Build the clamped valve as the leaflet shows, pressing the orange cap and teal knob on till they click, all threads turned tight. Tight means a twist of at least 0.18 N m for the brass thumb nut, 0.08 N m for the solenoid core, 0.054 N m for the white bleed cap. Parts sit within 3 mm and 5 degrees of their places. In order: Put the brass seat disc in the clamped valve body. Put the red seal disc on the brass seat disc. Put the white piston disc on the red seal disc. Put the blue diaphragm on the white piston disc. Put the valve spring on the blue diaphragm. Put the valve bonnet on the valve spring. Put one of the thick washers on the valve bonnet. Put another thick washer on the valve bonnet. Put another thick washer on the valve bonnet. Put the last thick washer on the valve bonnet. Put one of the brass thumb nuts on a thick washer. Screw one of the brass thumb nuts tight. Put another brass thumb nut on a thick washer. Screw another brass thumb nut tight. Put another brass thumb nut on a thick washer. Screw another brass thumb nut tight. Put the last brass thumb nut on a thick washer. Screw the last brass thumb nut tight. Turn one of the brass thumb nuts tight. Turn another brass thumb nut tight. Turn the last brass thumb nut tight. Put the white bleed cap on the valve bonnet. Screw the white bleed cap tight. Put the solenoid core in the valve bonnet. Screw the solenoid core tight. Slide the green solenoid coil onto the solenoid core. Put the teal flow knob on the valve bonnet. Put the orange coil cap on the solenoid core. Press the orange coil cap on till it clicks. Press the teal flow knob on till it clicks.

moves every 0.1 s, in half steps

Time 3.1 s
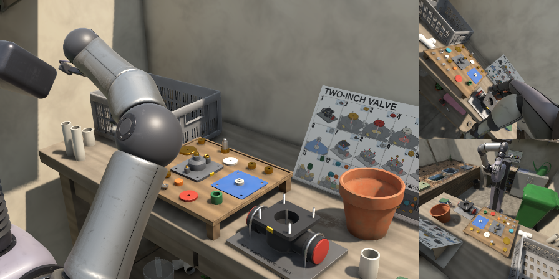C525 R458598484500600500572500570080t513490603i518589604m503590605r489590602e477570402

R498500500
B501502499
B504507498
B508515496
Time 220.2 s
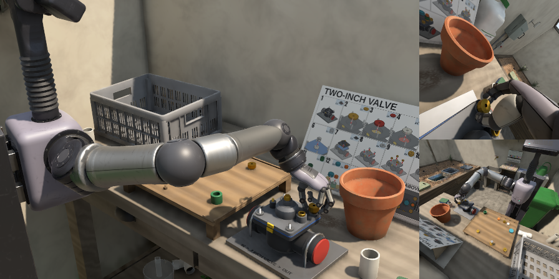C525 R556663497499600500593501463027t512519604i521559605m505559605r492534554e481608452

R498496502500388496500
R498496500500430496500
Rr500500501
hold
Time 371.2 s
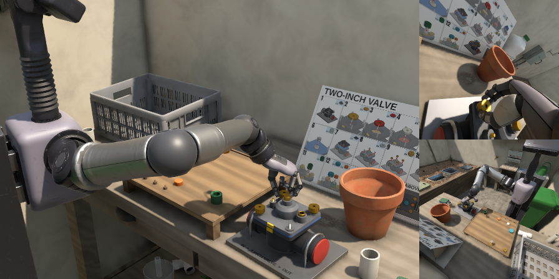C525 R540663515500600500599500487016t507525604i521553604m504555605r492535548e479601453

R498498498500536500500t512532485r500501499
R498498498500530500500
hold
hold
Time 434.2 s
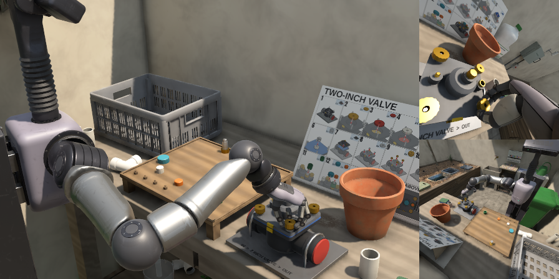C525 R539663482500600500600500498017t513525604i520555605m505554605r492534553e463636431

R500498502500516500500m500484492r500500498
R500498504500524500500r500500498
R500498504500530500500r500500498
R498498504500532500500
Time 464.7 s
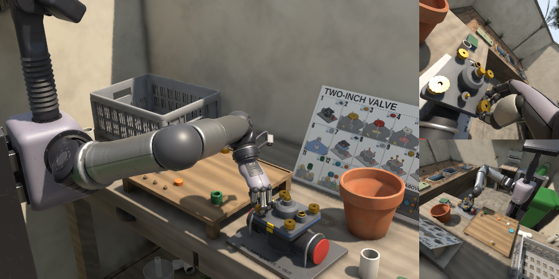C525 R524663499500600500535500406015t507525604i520552605m502553605r492536547e481600457

R494496500500498500500t499500500i500499500m500500501e494484504
R494496500500472500500t499499500i500501500m500502500e485484489
R494496500500442500500t500498500i500503500m499503500
R494498502500418500500t501497500i500504500m499504500
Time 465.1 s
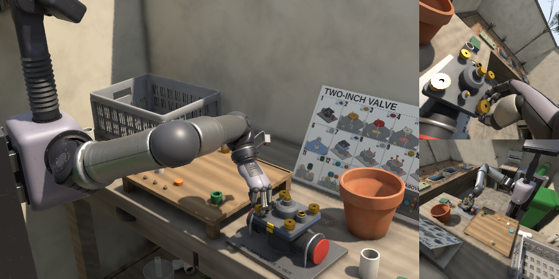C525 R524663499500600500541500409019t506522604i521554605m502555605r492536547e479598455

R494498502500410500500t502495500i499505500m500505500r500499502e466546426
R496498502500430500500t504496500i499505500m502503500r500499504
Rt505498501i499502500m503501500r500499504
Rr500499505
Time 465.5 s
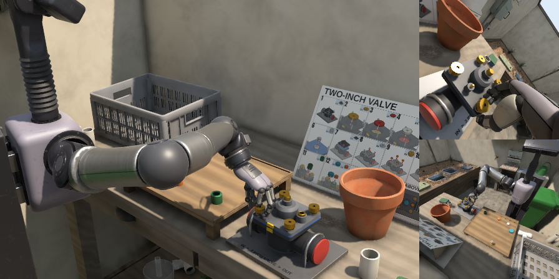C525 R524662498499600500576501435029t510518604i520560605m503559605r492535550e475604446

Rt503501500m502500500r500499504
Rr500500504
Rt501501500
Rr500500501
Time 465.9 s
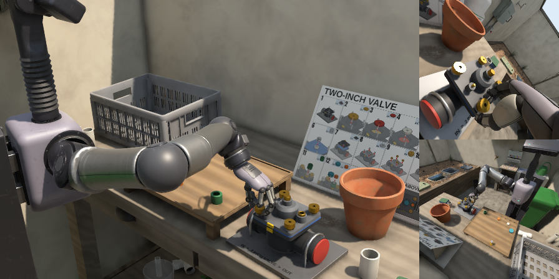C525 R524662499499600500578500437028t512519604i519560605m505559605r492534555e475605445

hold
hold
R500500502
R502500500
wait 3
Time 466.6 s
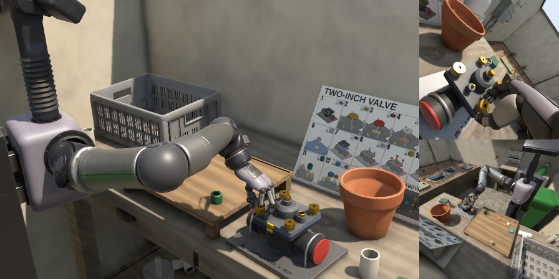C525 R524663498499600500578500437027t512519605i519560605m505559605r492534555e475605445

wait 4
Rt500505500i500495500m500495500
hold
Rt500505500i500495500m500495500
Rt500500499m500495500
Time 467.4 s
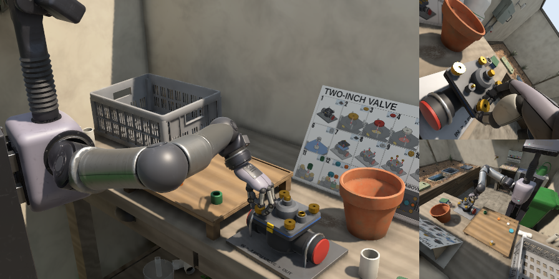C525 R524663498499600500578500437021t512521605i520556606m505555606r492534555e475605445

Rt501508498i500496499m500497499
Rt502521493i499490497m499491496r500500498
Rt504533486i498485494m499486493
Rt504534484i498484493m499485492r500500497
R500498502500506500500t505534485i497483494
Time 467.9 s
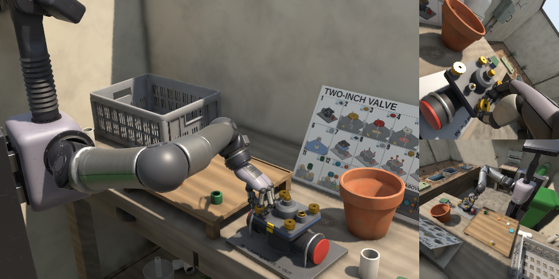C525 R524663499499600500578500437017t512524604i520554605m505553605r492534553e475605445

R500498500500514500500t505533485i497483494m500485493r500500498
R500498500500524500500r500500498
R498498500500530500500r500500498
R498498502498534500500
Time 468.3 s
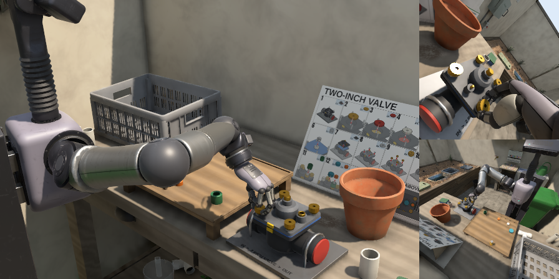C525 R524663498499600500571501430017t511524604i519554605m506553605r492534551e476603448

R500498502498534500500t507534484r500500498
R498498502498534500500
R498498500500534500500
R498498500500534500500t511534484m498484492r500501498
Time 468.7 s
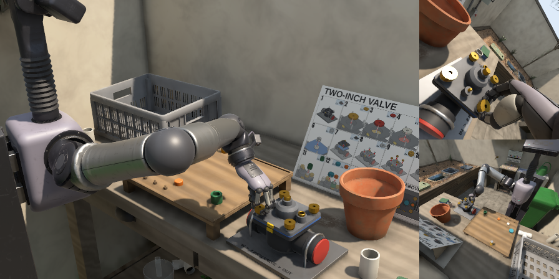C525 R524663499499600500557500418017t507524604i520553605m506554605r492534549e478600452

R498498500500536500500
R496498500500536500500
R496498500500536500500t514534484r499501499
R496498500500530500500
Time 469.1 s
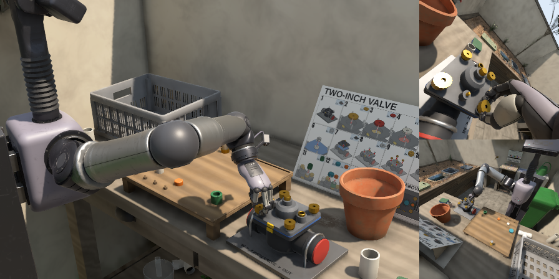C525 R525663499499600500541500409016t506524604i520552605m506554605r492535547e480598456

Rt515534484r500501500
hold
Rt516534484
hold
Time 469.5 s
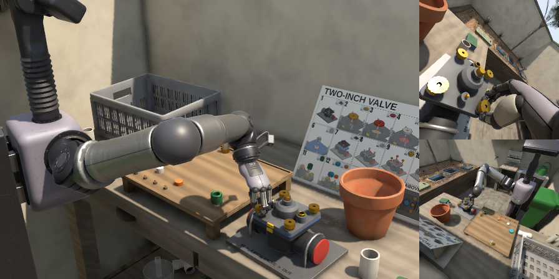C525 R524663499499600500534500406016t506524604i520552605m505554605r492536547e481598458

Rt517534483m499483492
hold
Rt510518494i498492497m499491496
Rt499500500i500499500m501500500
Rt499498500i500501500m500501500
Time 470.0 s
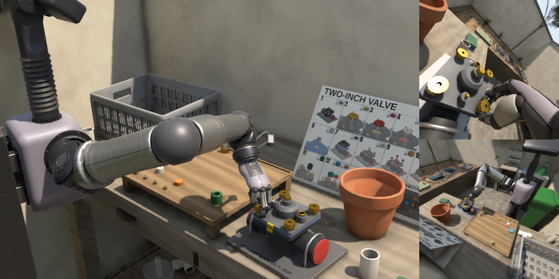C525 R524663499499600500534500406018t506523604i521553605m505555605r492536547e481598458

Rt500497500i500502500m500503500
Rt501497500i500504500m500504500
Rt502493500i500507500m500507500r500499502
Rt504495500i499507500m500505500r500499504
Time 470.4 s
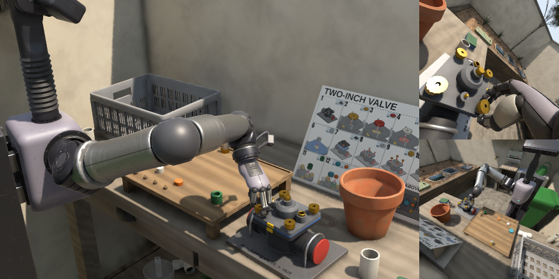C525 R524663499499600500534500406029t507518604i521559605m505560605r492535548e481598458

Rt505497500i499504500r500498505
Rr500499505
Rr500499504
Rt502501501r500500503
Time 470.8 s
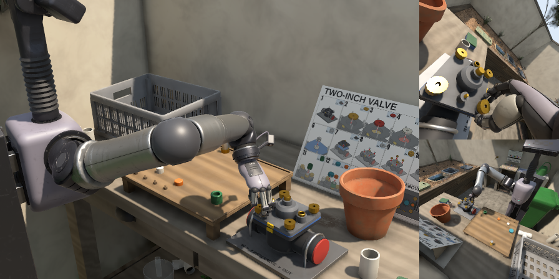C525 R524663499499600500534500406033t512516604i520562605m505562605r492534554e481598458

hold
hold
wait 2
R498478502
R498456502e488474501
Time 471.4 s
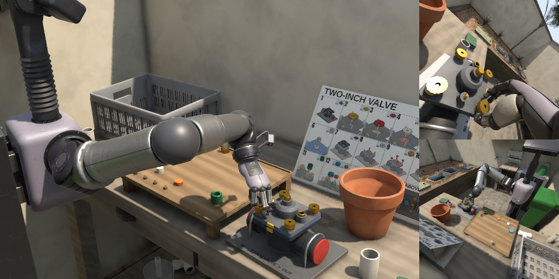C525 R524662499499600500534500406032t513517605i520562605m505562605r492534555e481598458

R502428504500498500500e482464503
R506414508500492500500
R519426521500478500500
R532450534500466498500
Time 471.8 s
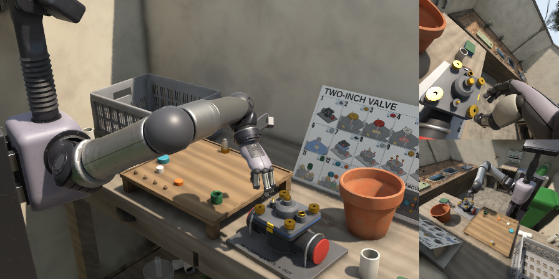C525 R526650500499600500539500408032t513517605i520562605m505562605r492534555e478593458

R542474541500458498500
R546488543500456498500
R544494543500456500500
R540498538498460498500
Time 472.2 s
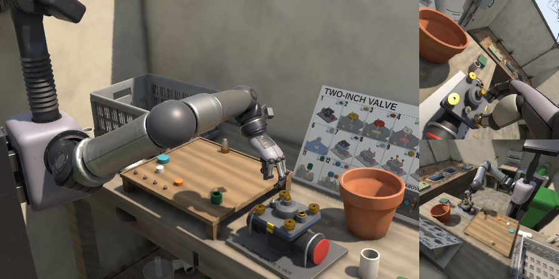C525 R533648507499600500559500419032t513517605i520562605m505562605r492534555e479591462

R536500536500462498500
R532502534500466498500m500499500
R528508530500470500500
R527516526500474500500
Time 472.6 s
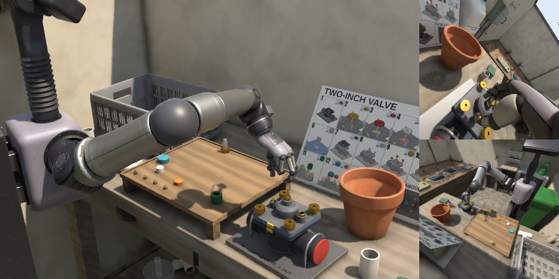C525 R538649512500600500573500431031t513517605i520562605m505561605r492534555e480591464

R519526521500478500500
R513536515
R506540508500492498500
R502538504
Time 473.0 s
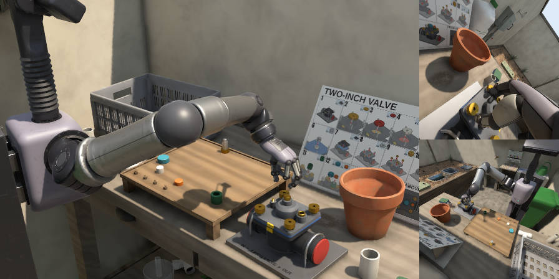C525 R540654514500600500578500437031t513517605i520562605m505561605r492534555e482593466

R500530502
R498522502
hold
hold
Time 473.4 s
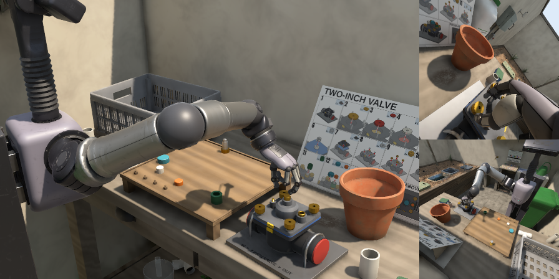C525 R541658514500600500578499438031t513517605i520562605m505561605r492534555e483594466

hold
hold
R498498500
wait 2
R498508502t500504499i500499500m500499500
R498516502t500509498i500496499m500497499r500500499
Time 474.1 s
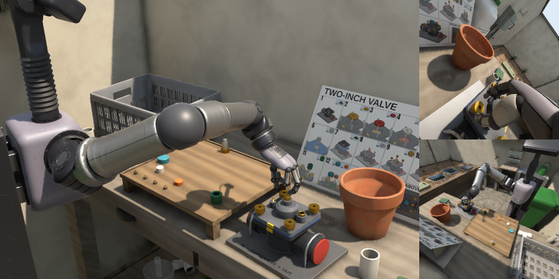C525 R541659514500600500578499438029t513519604i520561605m505561605r492534555e483594466

R498522502500500502500t500504500i500499500m500499500r500500501
R498520502t500498500i500499500
R498516500r500500501
R498512500
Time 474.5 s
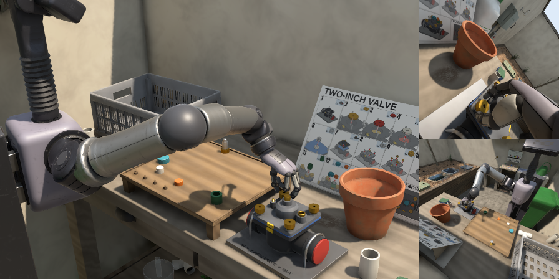C525 R540662514500600500578500438027t513519604i520560605m505560605r492534556e483595467

hold
hold
hold
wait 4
Rt500504500i500496500m500495500
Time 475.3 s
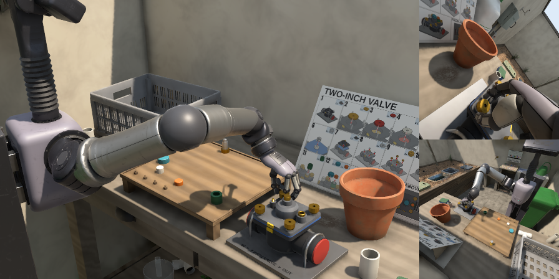C525 R540663514500600500578500438028t513519604i520559605m505560605r492534556e484595467

hold
Rt500504500i500496500m500495500
Rt500499500i500495500m500495500
Ri500501500m500497500
Rt501512497i499495498m500495498r500500499
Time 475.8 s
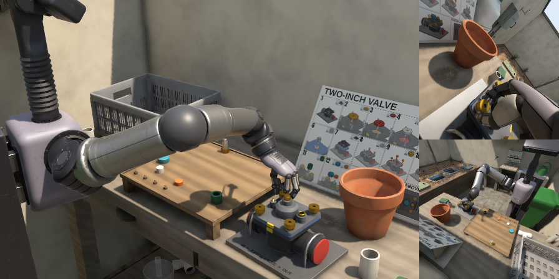C525 R541663514500600500578500438022t513520604i520556605m505554606r492534556e484595467

Rt503526491i499489496m500490495r500500497
Rt503526491i499488496m500489494
R498498502500504498500t502522492
R500498502500514498500t502523492i498488496m499488495r500500498
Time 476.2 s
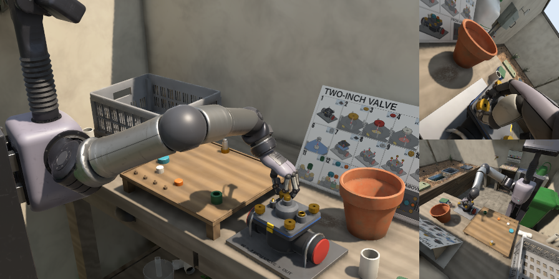C525 R540663514500600500578500437018t513523604i520554605m506553605r492534553e484595467

R500498502500524500500t501524491r500500498
R500498502500530500500i498488496m499488495r500500498
R498498502500534500500t503525490i498488496r500500498
R498498502500534500500t504526490m500487494r500500498
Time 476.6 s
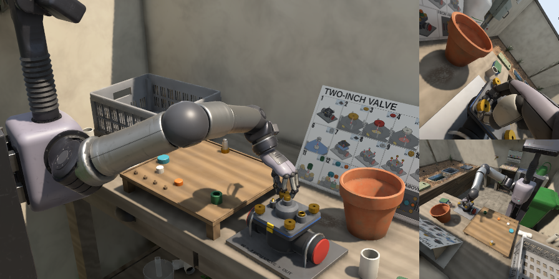C525 R541663514500600500567500426017t510523604i520553605m505554605r492534550e485595470

R498498500500534500500t506526490i498488496r500500498
R498498500500534500500t507529487i497486495m499485492r500501498
R496498502500534500500t508532486i497485495m499483492
R496498502500534500500r500501499
